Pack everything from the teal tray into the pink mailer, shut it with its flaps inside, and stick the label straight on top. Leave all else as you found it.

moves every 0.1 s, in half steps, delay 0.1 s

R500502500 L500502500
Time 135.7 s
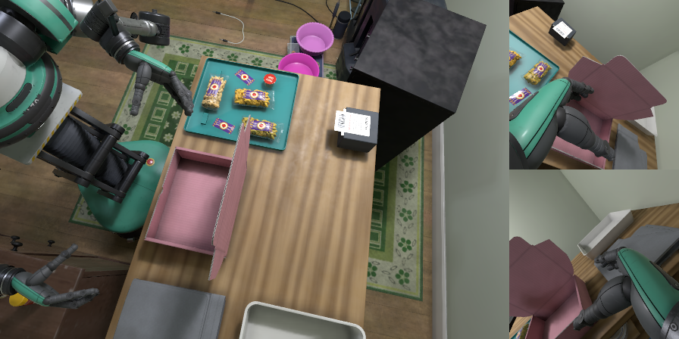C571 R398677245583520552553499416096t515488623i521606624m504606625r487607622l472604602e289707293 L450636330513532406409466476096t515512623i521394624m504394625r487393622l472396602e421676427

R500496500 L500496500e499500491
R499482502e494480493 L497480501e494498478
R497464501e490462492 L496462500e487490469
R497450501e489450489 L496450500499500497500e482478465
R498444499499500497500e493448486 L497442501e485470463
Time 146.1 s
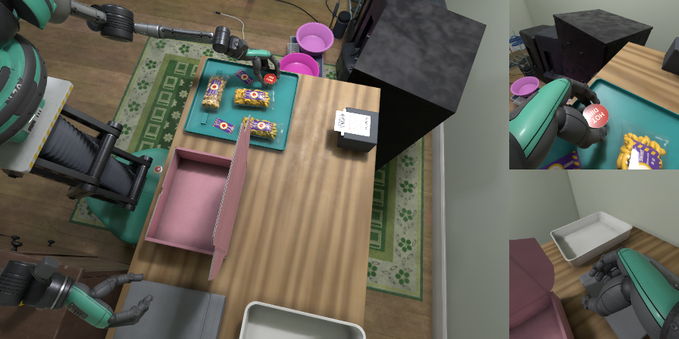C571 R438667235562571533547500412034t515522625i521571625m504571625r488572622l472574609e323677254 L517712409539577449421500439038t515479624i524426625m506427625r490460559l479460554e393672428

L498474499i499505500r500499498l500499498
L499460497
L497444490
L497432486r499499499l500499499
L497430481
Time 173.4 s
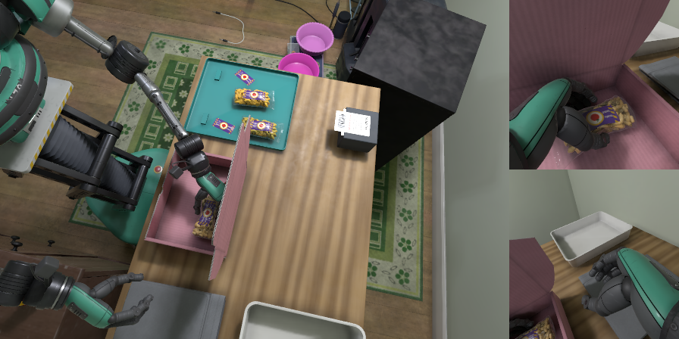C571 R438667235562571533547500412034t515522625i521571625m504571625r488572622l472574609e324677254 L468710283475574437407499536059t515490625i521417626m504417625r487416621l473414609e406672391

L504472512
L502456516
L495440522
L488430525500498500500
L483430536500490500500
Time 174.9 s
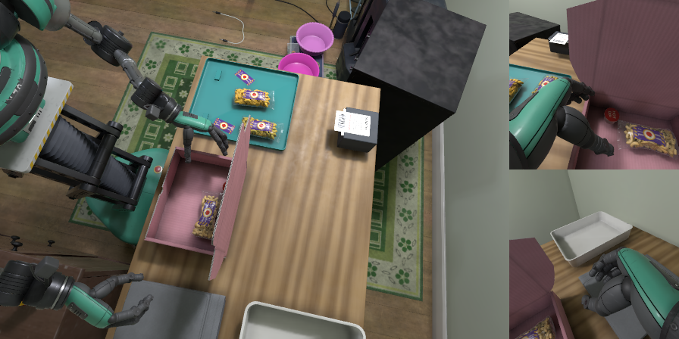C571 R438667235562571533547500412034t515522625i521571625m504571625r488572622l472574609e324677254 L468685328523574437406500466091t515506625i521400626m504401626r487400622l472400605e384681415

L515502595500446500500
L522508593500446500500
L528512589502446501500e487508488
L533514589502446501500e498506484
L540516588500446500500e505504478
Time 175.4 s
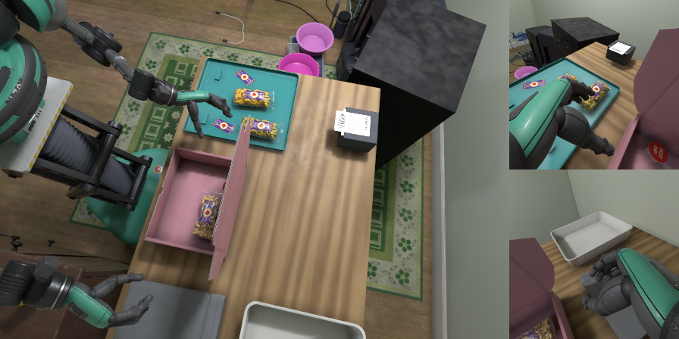C571 R438667235562571533547500412034t515522625i521571625m504571625r488572622l472574609e324677254 L475685355551574456435500424091t515506625i521400626m504401626r487400622l472400604e379683414

L540518588500444500500e511504474
L541518586502444501500
L541516586502446501500
L541516584502448501500
L536514575500452500500
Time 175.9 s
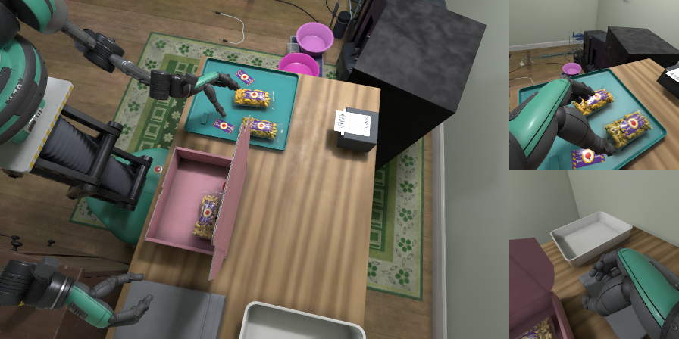C571 R438667235562571533547500412034t515522625i521571625m504571625r488572622l472574609e324677254 L484688376564574481472500404091t515506625i521400626m504401626r487400622l472400604e382683407

L530512564500460500500e532492481
L520510547500470500500e526492489
L514506529502480501500
L507504514
hold
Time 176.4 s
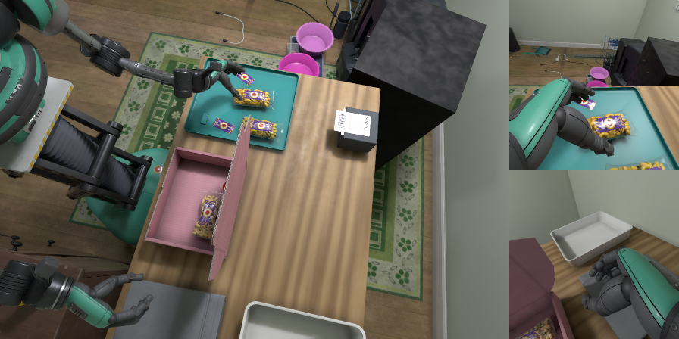C571 R438667235562571533547500412034t515522625i521571625m504571625r488572622l472574609e324677254 L491690389567575500500500400091t515506625i521400626m504401626r487400622l472400604e388682404

hold
hold
L504516502500504500500r500502500l500502501
L510534502498506499500t500495501i500502501m500501500
L516556502498510499500t500499500i500501500
L521568502501514498500t500499500r500503500l500502501
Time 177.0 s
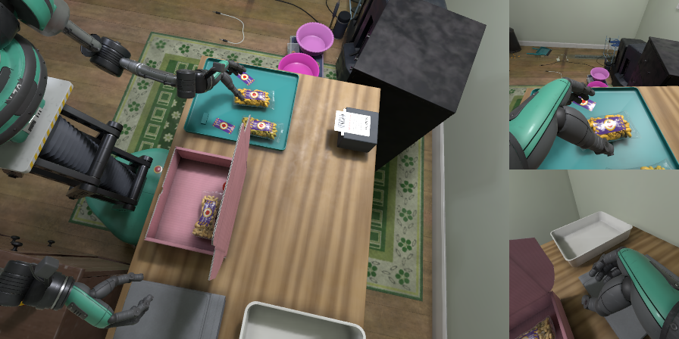C571 R438667235562571533547500412034t515522625i521571625m504571625r488572622l472574609e324677254 L492695389567575498497500400089t515504625i521400626m504401626r487401622l472401605e387682405

L522568500501512498500t500496501i500502500m500501500r500502500
L520558499500508500500t500498500i500497499m500503500
L518544499t500499499
L513534499500502500500t500498499i501497498m500504500r500503500l500502501
L509522499t500492499i501502498m500509500r500509500l500507503e507496503
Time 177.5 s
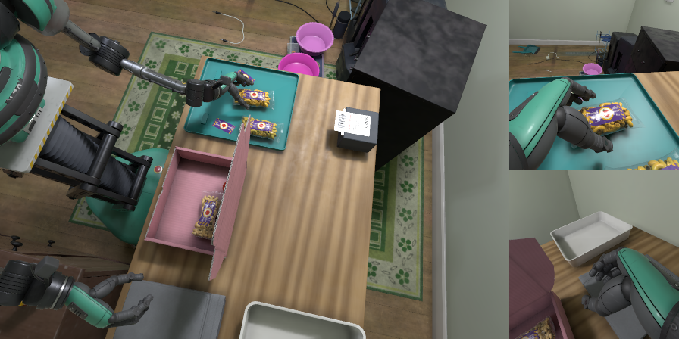C571 R438667235562571533547500412034t515522625i521571625m504571625r488572622l472574609e324677254 L497709389567574493490500401081t515501625i521406627m504404626r487404622l472403606e386682405

L504512500t500489500m500512500r500512500l500511503
Lt500489500i500503498m500512500r500512500l500511502
L500504500t500489500i500506499m500512500r500512500l500511500
Lt500490500i500511500m500512500r500512500l500511500
Lt499490500i500511500m500506500r500505500l500504500
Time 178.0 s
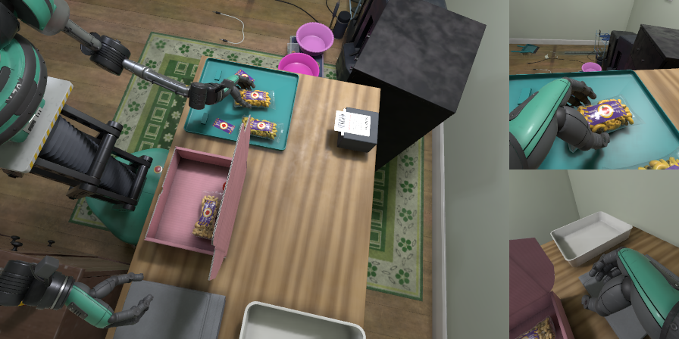C571 R438667235562571533547500412034t515522625i521571625m504571625r488572622l472574609e323677254 L498711389567574493490500401053t516486625i521414626m504422626r487423622l473421609e387682406

Lt499498500i500511500m500505500r500504500l500504500
Lt499497500i500506500
Lt500496500i500505500
Lt500499500i500502500r500502500
Lt500494499i500504499m500503499r500506500l500505500
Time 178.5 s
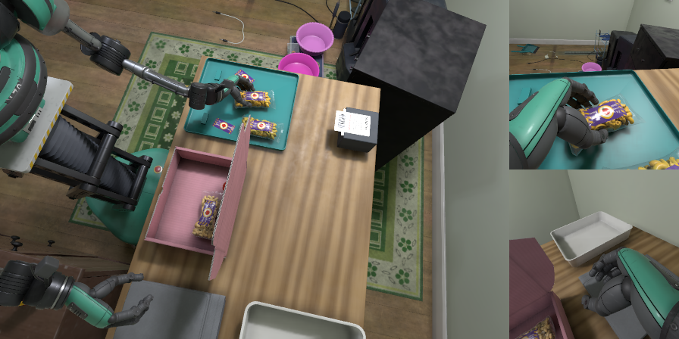C571 R438667235562571533547500412034t515522625i521571625m504571625r488572622l472574609e323677254 L498711389567574493490500401043t515483625i521424626m504426626r488426622l473425609e387682406

Lt500491498i500505499m500505499r500506500l500506500
hold
Li500504500r500503500
Li500504500l500502500
Lt500495500m501502500r500502500
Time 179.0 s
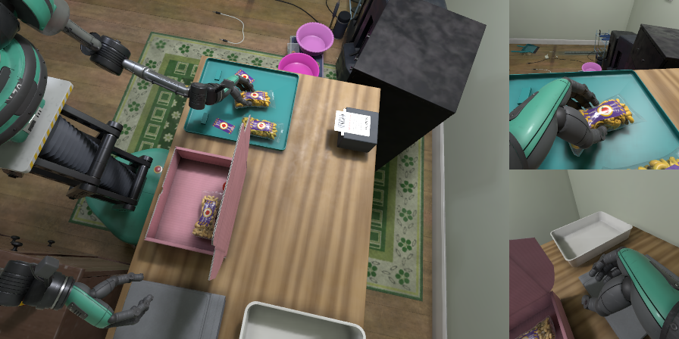C571 R438667235562571533547500412034t515522625i521571625m504571625r488572622l472574609e323677254 L498711389567574493490500401034t516478624i521428625m504430625r487432622l473430609e387682406

L500494500t500496500r500502500l500502500
L500484500t500497500m500503500r500503500l500502500
L499462497l500502500
L499440493l500502500
L498420484t499498500r500502499l500502500
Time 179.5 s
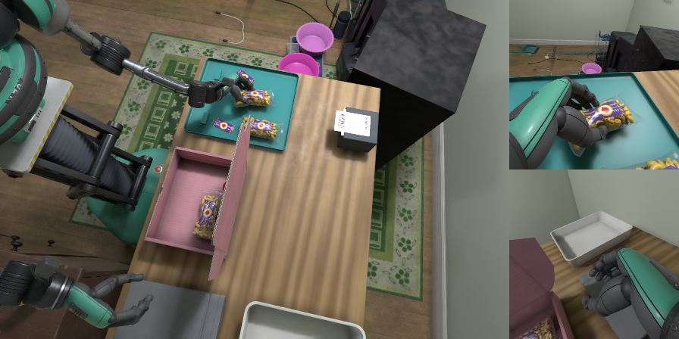C571 R438667235562571533547500412034t515522625i521571625m504571625r488572622l472574609e323677254 L498704389567574493490500401033t516478624i521429625m504432626r487434622l473433609e388682405

L496412479e523494492
L496424479e523492492
L496448483r500502500e518494492
L499472491
Ll500501500
